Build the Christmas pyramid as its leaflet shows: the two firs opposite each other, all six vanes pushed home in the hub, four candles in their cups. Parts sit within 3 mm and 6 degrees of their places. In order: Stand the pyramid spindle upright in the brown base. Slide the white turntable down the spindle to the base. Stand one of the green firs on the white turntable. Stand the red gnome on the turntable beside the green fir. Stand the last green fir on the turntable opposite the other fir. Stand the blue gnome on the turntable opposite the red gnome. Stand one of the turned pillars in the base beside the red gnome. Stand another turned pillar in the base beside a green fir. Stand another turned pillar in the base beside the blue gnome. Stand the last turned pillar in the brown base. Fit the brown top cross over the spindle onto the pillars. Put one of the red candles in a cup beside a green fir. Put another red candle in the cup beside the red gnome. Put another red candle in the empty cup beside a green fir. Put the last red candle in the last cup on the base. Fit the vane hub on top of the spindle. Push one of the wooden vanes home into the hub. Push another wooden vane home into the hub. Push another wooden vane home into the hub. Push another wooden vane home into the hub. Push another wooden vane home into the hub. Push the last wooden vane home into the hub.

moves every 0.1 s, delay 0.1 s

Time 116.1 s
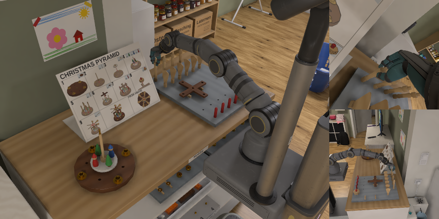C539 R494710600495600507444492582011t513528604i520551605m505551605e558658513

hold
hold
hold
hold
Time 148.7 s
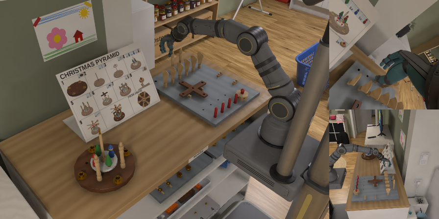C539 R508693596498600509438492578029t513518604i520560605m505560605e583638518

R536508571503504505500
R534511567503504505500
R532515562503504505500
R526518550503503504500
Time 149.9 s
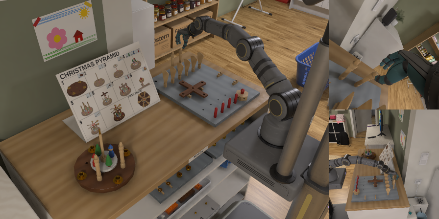C539 R526702632490598515445483582029t513518604i520560605m505560605e588656538

hold
hold
R500499499
hold
hold
R500500500
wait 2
R500509500
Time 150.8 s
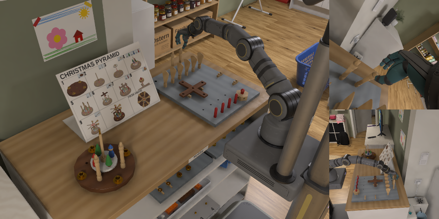C539 R526702632490598515445483582029t513518604i520560605m505560605e588656538

R500519500
R500526500
R501526500
R501518500
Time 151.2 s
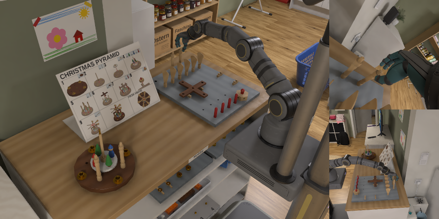C539 R526707632490598515445483582029t513518604i520560605m505560605e588657538

hold
R500504500
Rt500503500i500497500m500497500
Rt500506500i500495500m500495500
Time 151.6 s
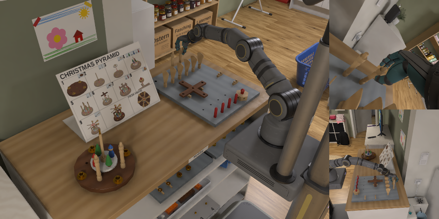C539 R526711632490598515445483582029t513518604i520560605m505560605e588657539

Ri500495500m500495500
Rt500505500i499495500m500495500
Rt500504500i499495500m500495500
Rt500504500i500495500m500495500
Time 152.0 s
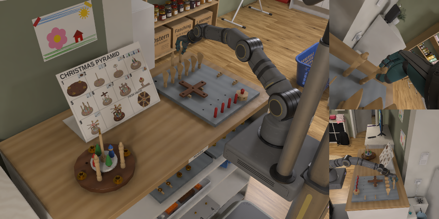C539 R526711632490598515445483582017t513524604i520554605m505555605e588658539

Rt500504500i500495500m500495500
Rt500499500m500494500
Rt500504499i499498499m500498499
Rt501508497i499497498m500498498
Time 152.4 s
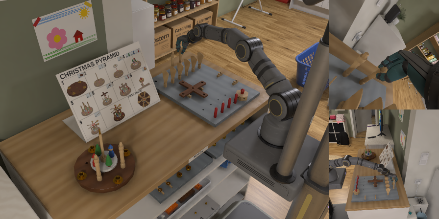C539 R526711632490598515445482582013t513524605i520550606m505550606e588658539

Rt501514496i499496498m500497497
hold
R500498500t501511497m500495498
R501488500t501510497
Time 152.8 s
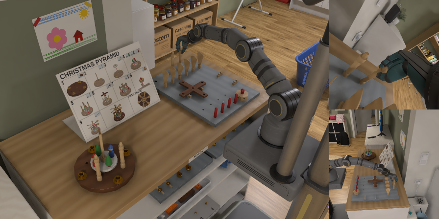C539 R526711632490598514445483582011t513527604i520551605m505551605e588658539

R501478500i499494498
R501478500
hold
hold
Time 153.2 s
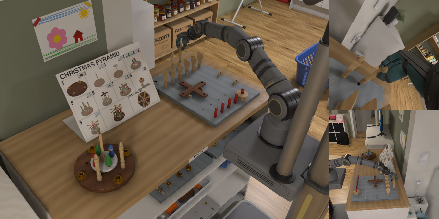C539 R526706632490598515445483582011t513527604i520551605m505551605e588657538

hold
hold
R500499500
R500497500
R500488499
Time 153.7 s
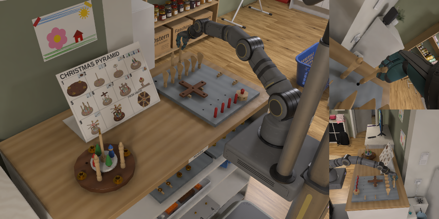C539 R526705632490598515445483582011t513527604i520551605m505551605e588656538

R499475497501499499500
R498458491502499497500
R495446483503498494500
R491441470504497492500
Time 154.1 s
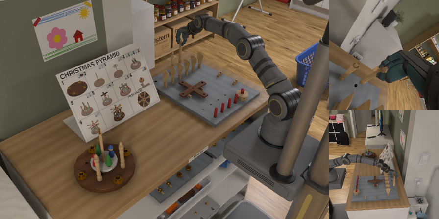C539 R526697630492598516444482581011t513527604i520551605m505551605e588654537

R487443457504496490500
R483453445504495489500
R480465436504495489500
R478477431504494490500
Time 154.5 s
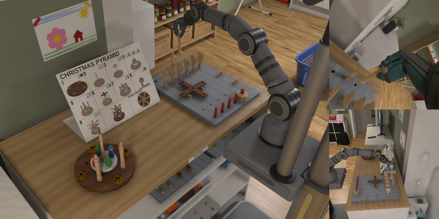C539 R522681618501598520439485578011t513527604i520551605m505551605e586644528

R476486428504494490500
R474494427503494491500
R472500426502494492500
R470504427501493493500
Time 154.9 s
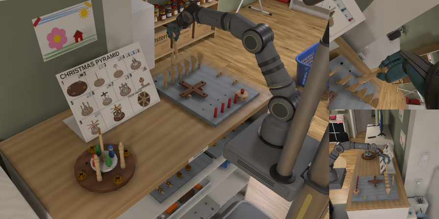C539 R514676596509596525433488573011t513527604i520551605m505551605e586633513

R469507429500493494500
R466509431499492496500
R464510432497492497500
R462510434496491499500
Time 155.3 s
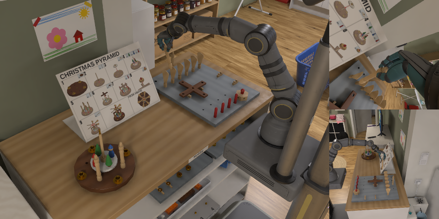C539 R504678574513596526427492567011t513527604i520551605m505551605e585629503

R460511435494491501500
R458511437493490502500
R457512438492490504500
R457512438492490505500
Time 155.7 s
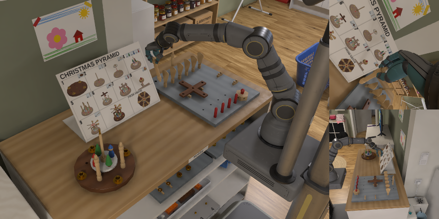C539 R492682553510597522420495560011t513527604i520551605m505551605e582629499

R458511437492491506500
R459511436493491506500
R461509436493491506500
R463509434494491506500
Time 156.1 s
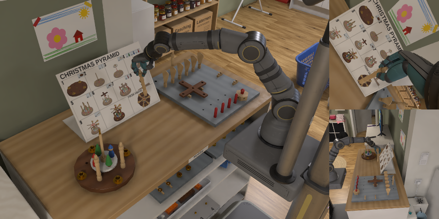C539 R478686534503599515415495553011t513527604i520551605m505551605e577632496

R465509433495491505500
R466508432496492505500
R468509431496492505500
R469509430497492505500
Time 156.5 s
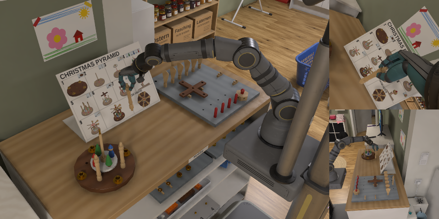C539 R466689513496599510411493545011t513527604i520551605m505551605e571636492

R471511430497492505500
R472513430498492505500
R473517432498492505500
R477523439498492505500
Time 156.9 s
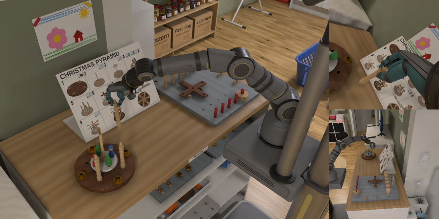C539 R457692491491599506408489537011t513527604i520551605m505551605e566642485

R482528450499492505500
R489530468499494504500
R494528483
R498520494
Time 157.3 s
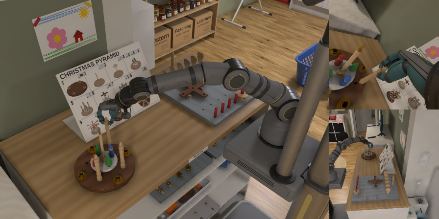C539 R451700476486599504406485531011t513527604i520551605m505551605e561648479

hold
hold
hold
hold
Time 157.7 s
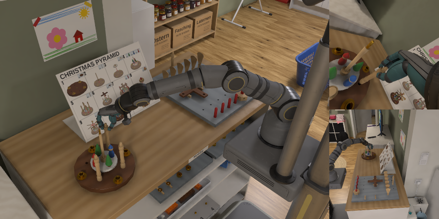C539 R451704474485599504406485530011t513527604i520551605m505551605e560650478

hold
hold
hold
R501499502
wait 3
R501500501
R501501502
R501503502
R501505502
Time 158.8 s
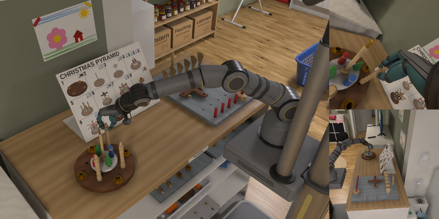C539 R451705475485599504406485530011t513527604i520551605m505551605e560650478

R501506501
R501507501
R501507500
R501507501
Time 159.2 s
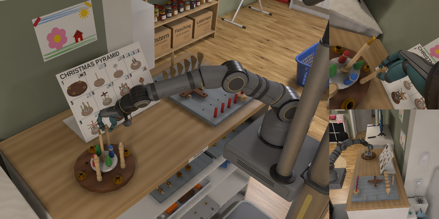C539 R451707475485599504406485530011t513527604i520551605m505551605e560650478

R501507501
R501507501
R500506501
R500504501
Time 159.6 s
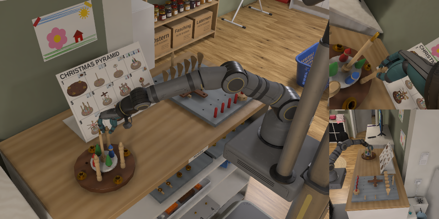C539 R451709475485599504406485530011t513527604i520551605m505551605e560650478

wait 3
Rt501505499i500498500m500497499
Rt500499500i500499500m500499500
Ri500501500m500501500
Rt500499500i500502500m500502500
Rt500499500i500503500m500503500
Rt500497500i500503500m500503500
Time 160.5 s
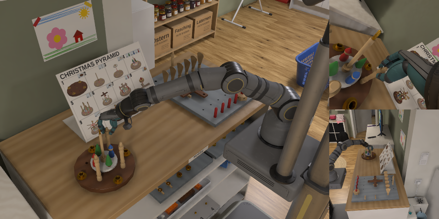C539 R451710475485599504406485530014t513525604i520552605m505552605e560651478

Rt500492500i500507500m500508500
Rt500494500
Ri500505500
Rt500498500
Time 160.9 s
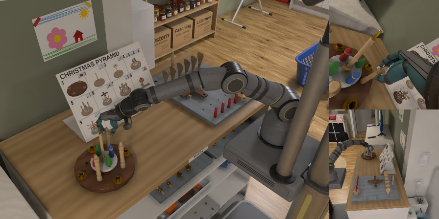C539 R451710475485599504406485530026t513520605i520558605m506559605e559651478

hold
Ri500501500
R501493501
R501482501
R503469506
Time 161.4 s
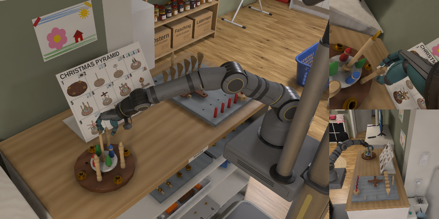C539 R451709475485599504406485530030t513518604i520561605m506561605e560651478

R506458516499502498500
R512458532498504497500
R518466549498506496500
R523478562498507495500
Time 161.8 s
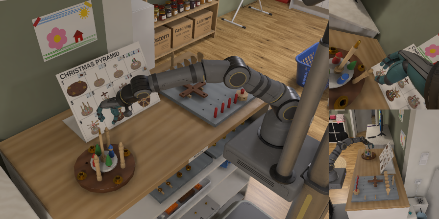C539 R453698480487599503406487532030t513518604i520561605m506561605e562647480

R525488570498508495500e516480531
R527494573498509495500e516484530
R527497574499510496500e515486528
R528498573499512496500
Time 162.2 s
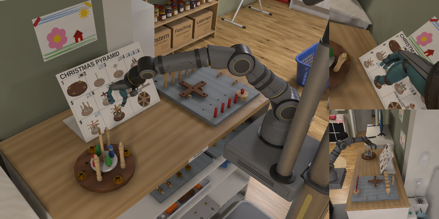C539 R460694501492600502409492540030t513518604i520561605m506561605e567641489

R529498573499514496500
R530496573499516496500
R531494573500517497500
R531494573501517497500
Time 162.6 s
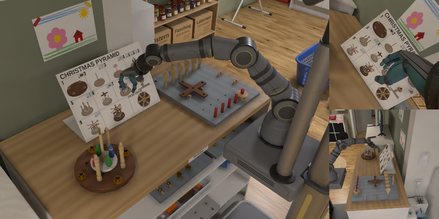C539 R469693524496600502416496553030t513518604i520561605m506561605e571637496

R532494572501517497500
R533494572501516498500
R533494571501515499500
R534495571501513500500
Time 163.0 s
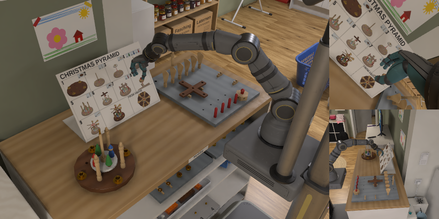C539 R479692545499600503426497567030t513518604i520561605m506561605e573636501

R534497571501511500500
R534499571501509500500
R535500572501508500500
R535501572501507501500
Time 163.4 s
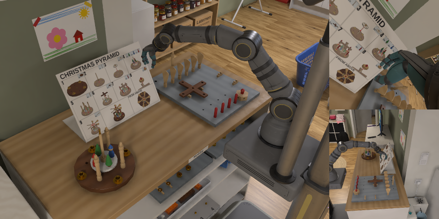C539 R489691567500600504435497576030t513518604i520561605m506561605e576637507

R535503571501506501500
R535504571502505502500
R535506570502504502500
R535508570502504502500
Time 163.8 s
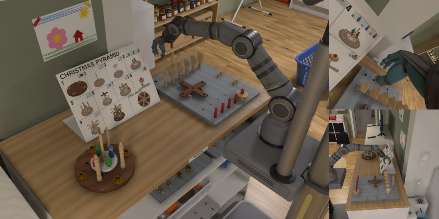C539 R500692589499600505440495580030t513518604i520561605m506561605e578640516

R535510570501503502500
R533514567501503502500
R530517560501502503500
R525520549
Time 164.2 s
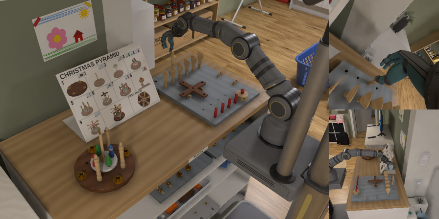C539 R510695610497600506443494582030t513518604i520561605m506561605e580648527

R518521534501502502500
R511518521
R506512510501501501500
hold
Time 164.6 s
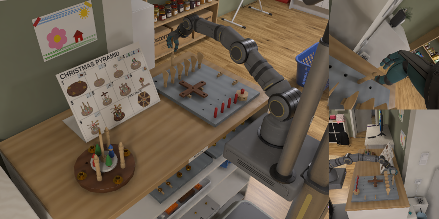C539 R515701621496600507444492582030t513518604i520561605m506561605e581657535

hold
hold
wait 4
R500500499
hold
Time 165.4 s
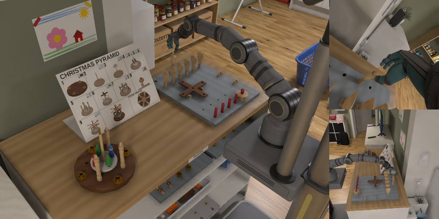C539 R516702621495600507444491582030t513518604i520561605m506561605e582658535

hold
hold
hold
R500509500
R500518501
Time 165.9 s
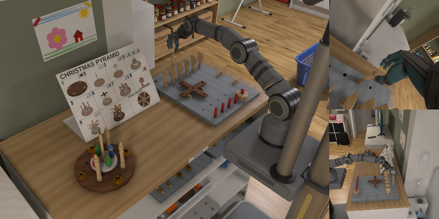C539 R515702621495600507444491582030t513518604i520561605m506561605e582657535

R500525501
R500524501
R501518500
hold
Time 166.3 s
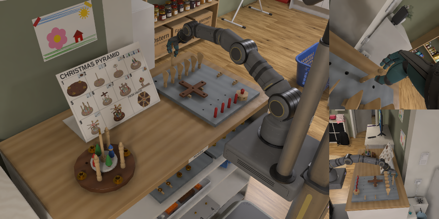C539 R515709621495600507444491582030t513518604i520561605m506561605e582658535

hold
Rt500503500i500497500m500497500
Rt500505500i500494500m500495500
Rt500505500m500495500
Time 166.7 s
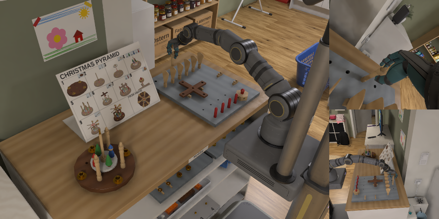C539 R515711621495600507444491582028t513519604i520560605m506560605e582658536

Rt500505500i500494500m500494500
Rt500504500i500494500m500494500
Rt500504500i500494500m500494500
Rt500504500i500494500m500494500
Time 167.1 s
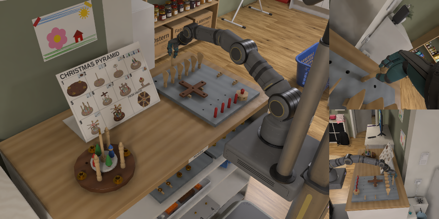C539 R515711621495600507444491582015t513525605i520552606m506553606e582658536

Rt500499500i500494500m500494500
Rt500503499i499498499m500498499
Rt501508497i499497498m500498498
Rt501514496i499497498m499498498
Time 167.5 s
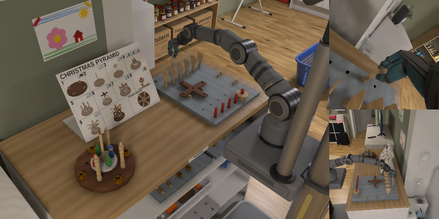C539 R515711621495600507444491582012t513524605i520549606m506549606e582658536

Ri499496498m499496497
R500497500i499494498
R500488500t501510497m500495498
R500478500
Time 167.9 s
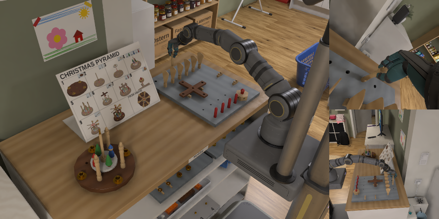C539 R515711621495600507444491582010t513527604i521550605m505550605e582658536

R500479500i498494498
R501486500
hold
hold
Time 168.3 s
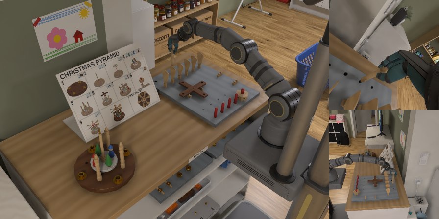C539 R515705621495600507444491582010t513527604i520550605m505550605e582658535

hold
R500499500
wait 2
R499489498
R497478494501501500500
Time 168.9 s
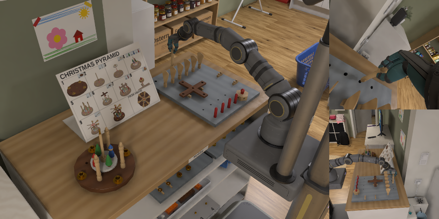C539 R515705621495600507444491582011t513527604i520550605m505550605e582658535

R491464485
R485456474502502501500
R478453463502502501500
R474454454502503500500
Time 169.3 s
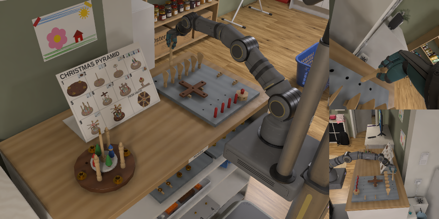C539 R512695617495599509445490583011t513527604i520550605m505550605e581654532

R472458448501503500500
R471462443501503499500
R472467440500503499500
R474471437
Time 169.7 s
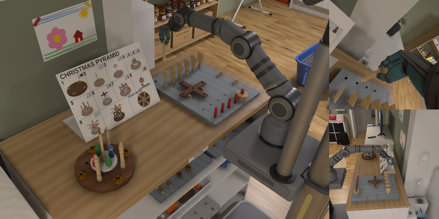C539 R503682601495599511448489584010t513527604i520550605m505550605e579644522

R476476435499503499500
R478479433
R481483431499503498500
R483486430
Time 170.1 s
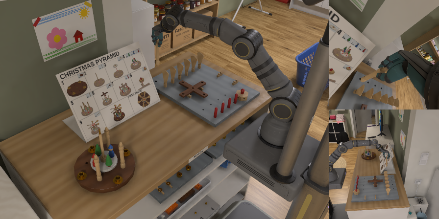C539 R496675581496599510450489586011t513527604i520550605m505550605e577637511

R486488429498503498500
R487490428498503498500
R488490428498503499500
R488491428498503499500
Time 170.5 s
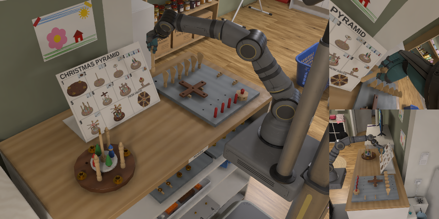C539 R491671558498600509453491588011t513527604i520550605m505550605e578633501

R489490428498503500500
R489490428499504500500
R489489429499504500500
R489490430499504501500
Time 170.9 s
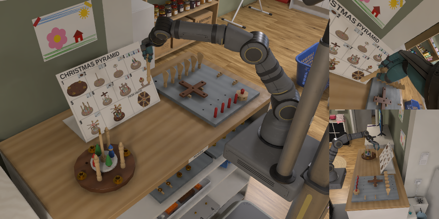C539 R487668536499600508456492589011t513527604i520550605m505550605e578631492

R489490435499504501500
R490492442499504501500
R492494454499504501500
R493496466
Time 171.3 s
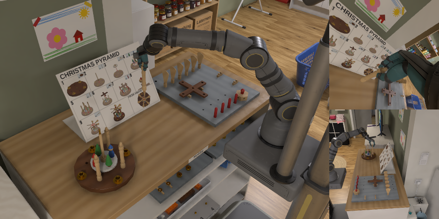C539 R483665516498600507460493591011t513527604i520550605m505550605e576632485

R496497480
R498498490
hold
hold
